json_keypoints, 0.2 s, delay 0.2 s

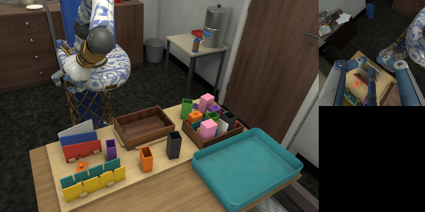R 397 -178 304, -53 -40 -74, -22 92 -34, 28, tips 0 -22 146, 19 11 147, -19 11 147. Base. Camera 1154 -259 758, -67 42 -61, 49 87 6
{"arm": {"points": [460.9, -130.2, 393.3, 402.3, -200.4, 312.0, 391.7, -156.5, 295.9], "thumb": [0.0, -22.1, 146.4], "index": [18.8, 11.2, 146.8], "middle": [-18.9, 11.2, 146.8]}, "base": [0.0, 0.0, 0.000]}

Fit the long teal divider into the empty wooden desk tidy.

{"arm": {"points": [509.1, -157.7, 370.2, 454.6, -197.5, 268.1, 470.7, -154.9, 254.1], "index": [18.7, 10.6, 147.1], "middle": [-18.7, 10.6, 147.1]}, "base": [-0.1, 0.1, 0.000]}
